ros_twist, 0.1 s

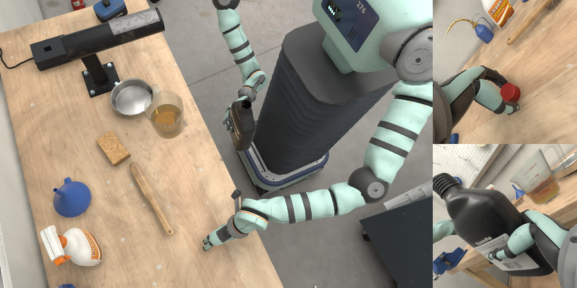R 388 71 945, 21 98 0, 98 -21 -2, 51, tips 12 4 105, 18 66 105, 4 67 105. L 599 361 899, 0 0 -100, -99 -14 0, 48, tips 13 -11 104, 18 -71 105, 4 -71 105. Camera 664 433 1875, -18 -33 -93, -91 41 3

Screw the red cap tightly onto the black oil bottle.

right_twist: {linear: {x: 0.000, y: 0.000, z: 0.000}, angular: {x: 0.00, y: 0.00, z: 0.00}}
right_gripper: {position: 0.036}
right_thumb: {thumb_x: 0.000, thumb_y: 0.000, thumb_z: 0.000}
right_index: {index_x: 0.000, index_y: 0.000, index_z: 0.000}
right_middle: {middle_x: 0.000, middle_y: 0.000, middle_z: 0.000}
left_twist: {linear: {x: 0.000, y: 0.000, z: 0.000}, angular: {x: 0.00, y: 0.00, z: 0.00}}
left_gripper: {position: 0.045}
left_thumb: {thumb_x: 0.000, thumb_y: 0.000, thumb_z: 0.000}
left_index: {index_x: 0.000, index_y: 0.000, index_z: 0.000}
left_middle: {middle_x: 0.000, middle_y: 0.015, middle_z: 0.002}
